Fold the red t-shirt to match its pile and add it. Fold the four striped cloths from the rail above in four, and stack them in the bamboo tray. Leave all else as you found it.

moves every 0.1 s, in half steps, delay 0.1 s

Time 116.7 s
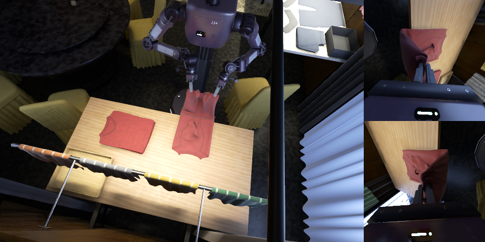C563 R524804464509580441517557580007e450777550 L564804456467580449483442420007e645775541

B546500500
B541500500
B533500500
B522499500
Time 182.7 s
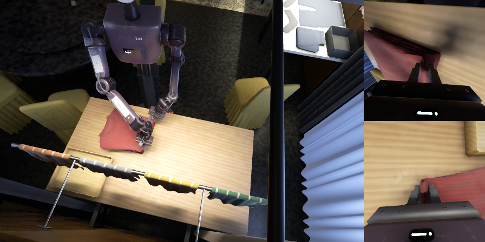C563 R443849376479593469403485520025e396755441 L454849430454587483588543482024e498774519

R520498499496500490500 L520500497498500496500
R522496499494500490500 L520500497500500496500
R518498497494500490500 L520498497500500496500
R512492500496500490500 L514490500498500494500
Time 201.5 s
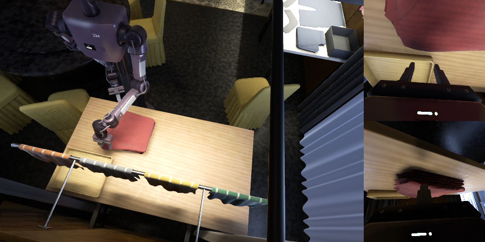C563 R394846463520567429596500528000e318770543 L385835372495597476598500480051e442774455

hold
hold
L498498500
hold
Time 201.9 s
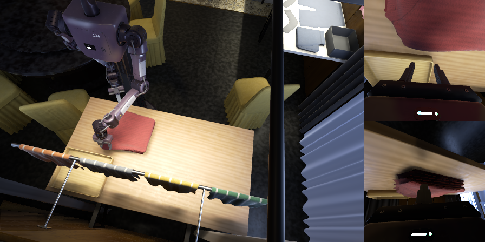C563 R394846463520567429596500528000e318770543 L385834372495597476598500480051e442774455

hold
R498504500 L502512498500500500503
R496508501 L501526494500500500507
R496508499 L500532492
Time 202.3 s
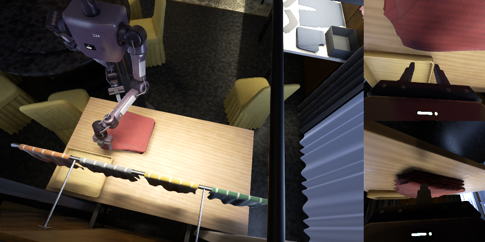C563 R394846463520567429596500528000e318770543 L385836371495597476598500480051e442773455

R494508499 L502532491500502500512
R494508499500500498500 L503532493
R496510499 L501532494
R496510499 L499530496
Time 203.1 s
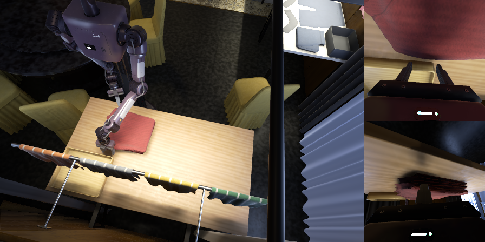C563 R392851461521567428596500528000e318770542 L385852369495597477598500479063e440771450

R497508497 L500526502
R497504495 L502516510
R498500490 L503504516
R497500488 L504498518
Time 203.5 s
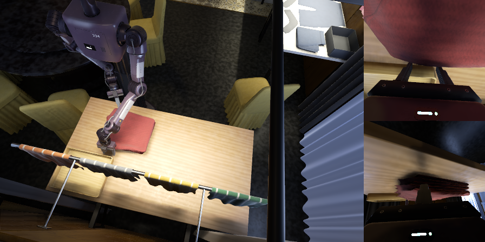C563 R391852460521567428596500528000e318771541 L385856370495597477598500479063e439770449

R497500488 L504498518
R497498488 L503498516
R497498488 L503500516
R498500490e495504487 L503498516
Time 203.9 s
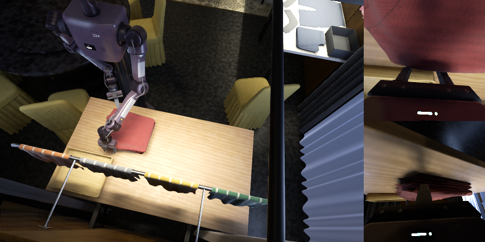C563 R390852457521567428596500528000e318772539 L386856373495597477598500479063e441772452

R498500490 L504498518
R497500488 L504498518
R498498490 L504500518
R498498490 L504500518
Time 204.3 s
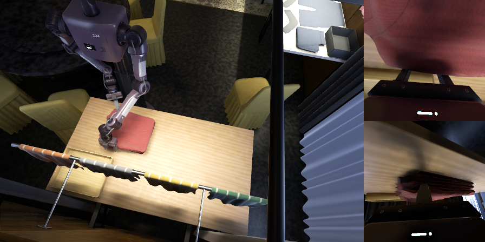C563 R390852454521567428596500528000e317772537 L387856376495597477598500479063e443773455

R497500488 L503498516
L502498510
L501500506500500500500
R500498502 L501500504500500500497
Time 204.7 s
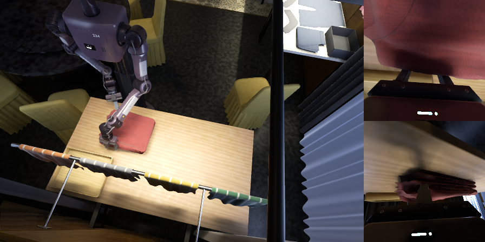C563 R389852452521567429596500528000e317773536 L387856379495597476598500479063e445774457

L501500504500500500496
L501500504500500500509
hold
hold
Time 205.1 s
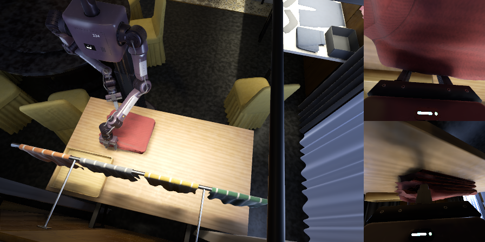C563 R389852452521567429596500528000e317773536 L387856379495597476598500480059e445774457

hold
hold
hold
hold
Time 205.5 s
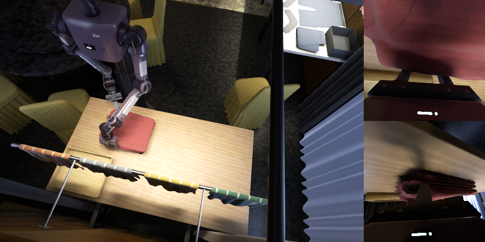C563 R390852452521567429596500528000e317773536 L387856379495597476598500480062e445774457

R491492535 L495486477
R485482563 L490472453
R480466551 L492454463494500501500
R481448525 L497442488488500503500
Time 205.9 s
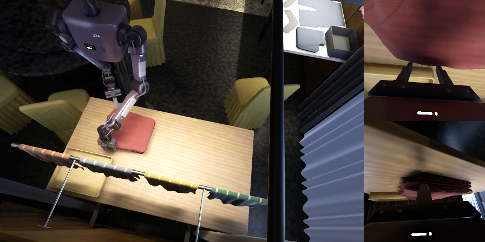C563 R387849460521567429596500528000e314770540 L386852372495597476598500479062e442772453

R484440514 L504438499486500503500
R484440512500500500510 L504438501486500503497
R471444500500506500507 L510440508486500503500
R457448489498510500510 L516444517486500503500
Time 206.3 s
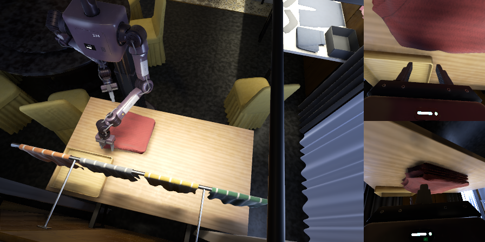C563 R383836463521567429596499527000e307765545 L386839372493594466598500479062e448774457

R452450486496510501500 L519444521486500503494
R452450486496512501505 L519444521488500503491e545498519
R452450486498512498500e471482500 L519444521488500503500e545496517
R452452486498512498516e469482498 L519444521486500503500
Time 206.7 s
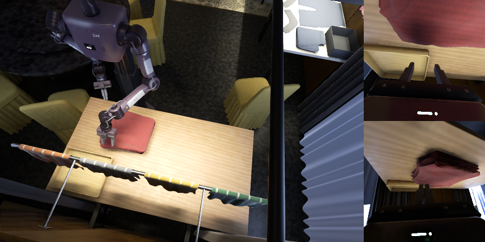C563 R372825459514566426598500519008e301760547 L390826376490590457598500479053e458774463

R452450484496512501500 L519446521486500503500
R456454487498510500500 L516448519488500503500
R474472493498506500500 L511468514
L505490505498500500497
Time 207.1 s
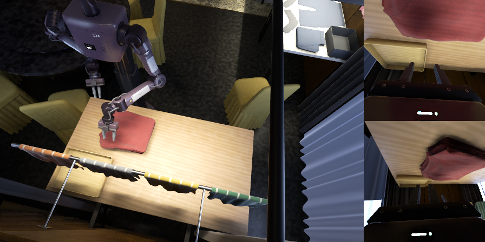C563 R362815456509565424599500511020e294756548 L394815380489585449598500479053e468773467

hold
L500500500
hold
hold
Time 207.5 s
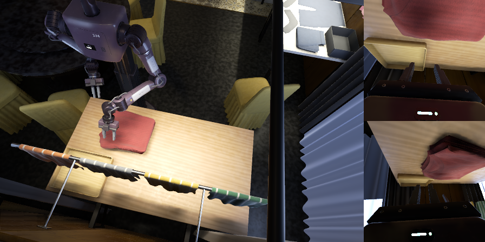C563 R362815456508564424599500511020e294756548 L394814380489585448598500479050e468773467

hold
hold
R490480473496498509503 L496482493490506492500
R480460443494494518505 L493468485480512484500
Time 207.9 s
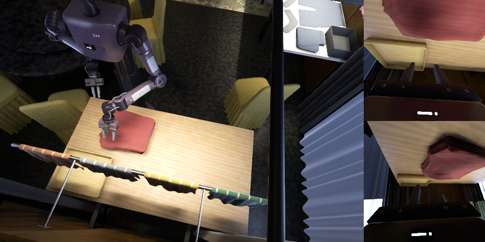C563 R361814456508564424599501511020e294756548 L394814380489585448598499478050e468773467

R478454433492492520500 L494464481478512482500
R478456433492492520505 L494464481478512482500
R478456435492492520500 L492464483477514480500
R478454437490492521500 L491464486478514482500
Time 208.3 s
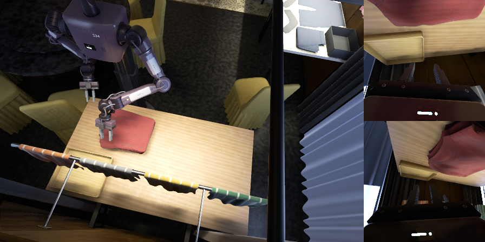C563 R356804440503560420597517516028e295760543 L392806375495575435594481471050e476764453

R478454437490492521500 L491462486478514482500
R478454437490492521505e497518456 L491462486478512482500
R478454435492492520500e494516452 L491462486480512482500
R476454436492492520500e496516454 L491464486479514480497
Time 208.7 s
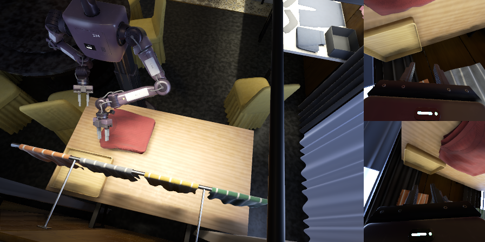C563 R351794425499555416592534521033e295764535 L390798371497563423587463466050e478750437

R478454437490492521500 L489464486478514482500
R478454437490492519505 L491462486478512482500
R478454437492492518500 L491462488477512480500
R478454437492492520500 L489464486477514480500
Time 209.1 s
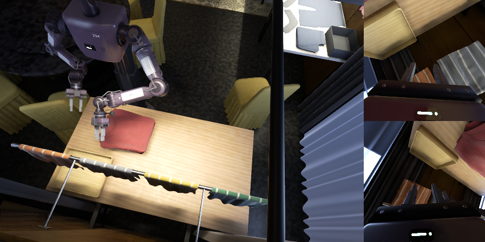C563 R346784410497548413584549524038e294767525 L388790367497550413576445466047e475735424

R478454437490492521500 L489462486480514482500
R479452439492492520504 L489460486480512482500
R479446439497490523500 L488450484483514477500
R479440439502490526500 L488440480486516474500
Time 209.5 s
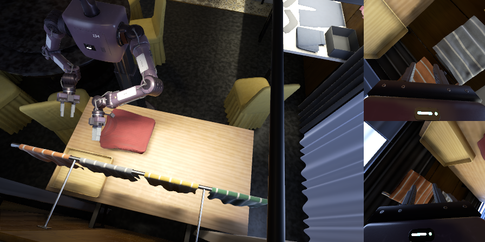C563 R341774395495543410573563526042e292768514 L385781364494536407563429469047e467719416

R481436441504490528500 L490438480490518471500
R483436440504490528500 L489436478490518471500
R481436439506488527500 L489436478488518472500
R481436441506488527503 L487436478488516472500
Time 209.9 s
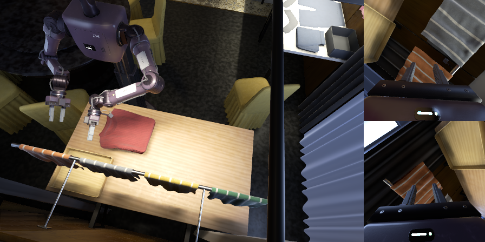C563 R336760381493544411556576533042e292767501 L383767358488529405542415469047e469712415

R479436441504490528500 L485436479490516471500
R479436439504490528504 L485436479490518471500
R481436441505488525500 L487436478488518474500
R483438440505488525500 L487438478488516474500
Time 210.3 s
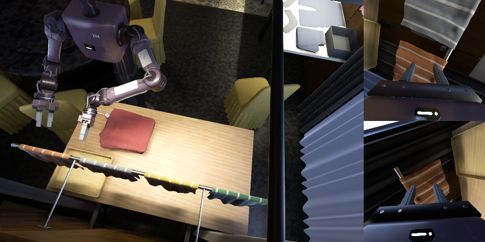C563 R331746367490546412536584540046e302769486 L379753353481524405518406472047e473707416

R484450446507490523500 L486444472490514480500e495472497
R485462450510490518500 L484450463489512486500
R488468452510490516500 L483454459489510488500
R488470455509490514500 L486458462492508490500
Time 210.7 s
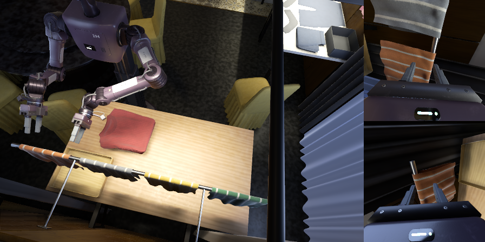C563 R328736354490551414518586548046e312765470 L376741345475519405501402480047e473700416

R493480475506494509500 L491472479494506493500
hold
R501496506
L501496506
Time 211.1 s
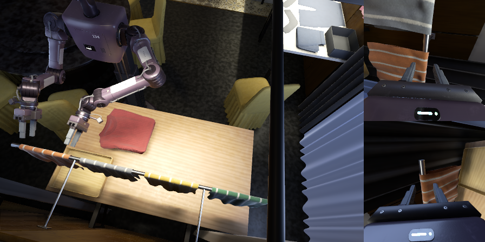C563 R326733348490553416511585552046e316761462 L374737340472518406496402483047e472697416

hold
hold
R498500500
R496498501 L498500500
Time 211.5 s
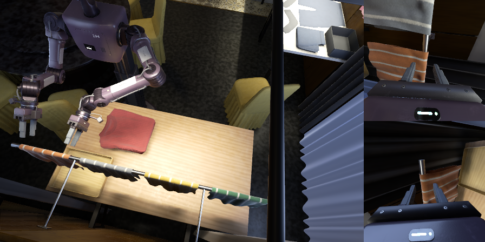C563 R326733349490553416511585552046e316761462 L374737340472517405496402483047e472697416

L498500502
hold
hold
hold
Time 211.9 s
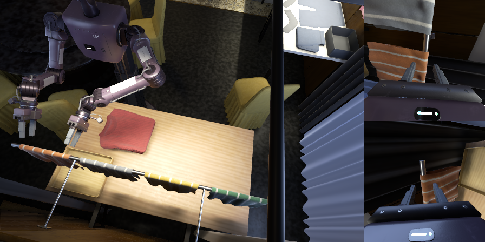C563 R326733348490553416511585552046e316761462 L374737340472517405496402483047e472698416

R497510486 L499502484
R494520471 L494506464
R492524463 L491508457
R492522463 L491506457500500500497
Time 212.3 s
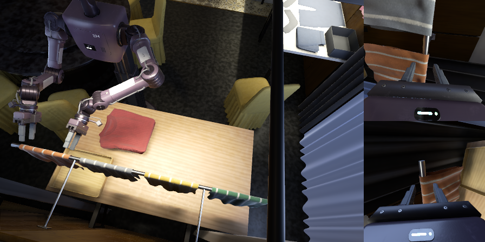C563 R325736344490553416511585552046e314760461 L373738335473517405496402483047e470698415

R492522465 L491506459
R493522469 L492504463
R496512482 L493502479
hold
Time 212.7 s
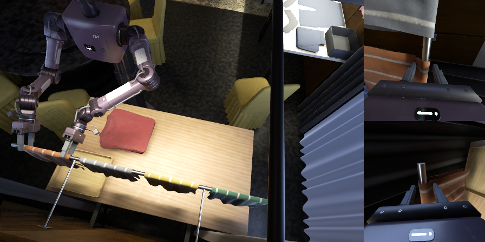C563 R324741335490553416511585552046e312757459 L371740325473517405496402483044e465700414

hold
R501496504500500500497 L503496503500500500497
hold
L500500502500500500497
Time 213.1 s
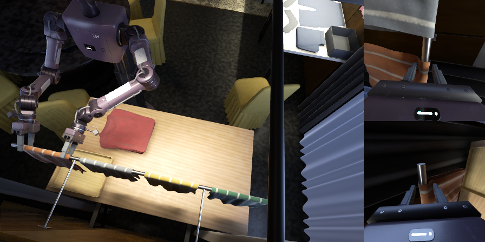C563 R324741335490553416511585552046e312756458 L371740325472517405496402483041e465700413

R498500502500500500497
L499498504500500500497
R501498504500500500497
hold
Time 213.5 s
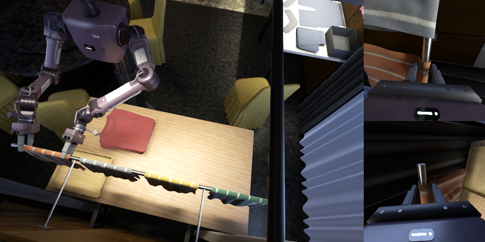C563 R323741335490553416511585552037e312756458 L371740325472518406496402483035e465700413

R501498504500500500497
L500498502
hold
L500498502500500500497
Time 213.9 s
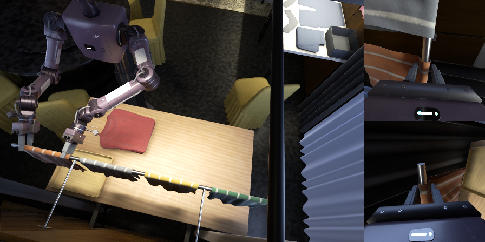C563 R324741335490553416511585552034e312756458 L371740325472518405496402483035e465700413

R501498504500500500497
L501498504
R501498504498500500497
R498498502 L501498504500500500497
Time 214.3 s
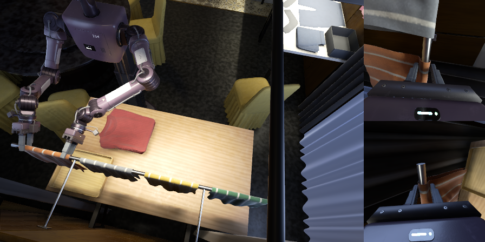C563 R324741335490553416511585552028e312756458 L371740325472518406496402483032e465700413

R498498502500500500497
L498498502498500500497
R501498504500500500497
L501498504500500500497
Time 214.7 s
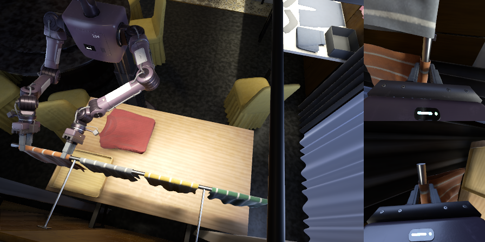C563 R324741335489553416511585552022e311756458 L371740325472517405497401483026e465700413

R501500504500500500497 L501498504
L500498502500500500497
Le491498498
L500498502500500500497
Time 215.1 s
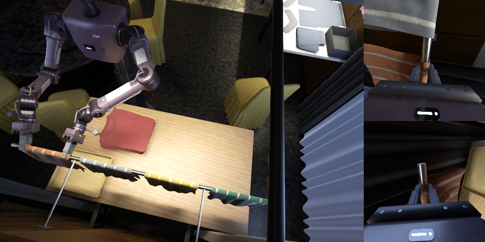C563 R324741335489553416511585552021e311756458 L371740325472517405497402483022e465700413

hold
hold
hold
hold
